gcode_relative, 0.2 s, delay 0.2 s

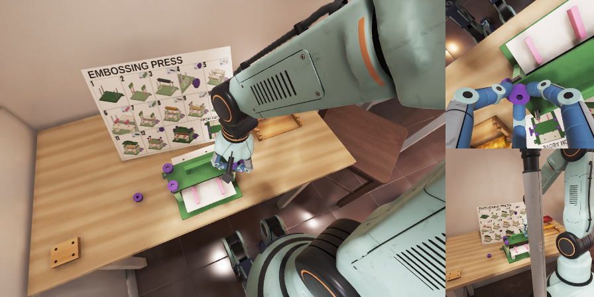R 259 68 130, 0 0 -100, 89 46 0, 21, tips 0 -19 145, 16 9 145, -17 9 145. Base. Head -22 60. Camera 39 185 642, 46 -19 -87, -37 -93 0

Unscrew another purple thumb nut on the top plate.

G91 G1 X0.0 Y-0.1 Z-0.4 A0.0 B0.0 C25.3 S6.4
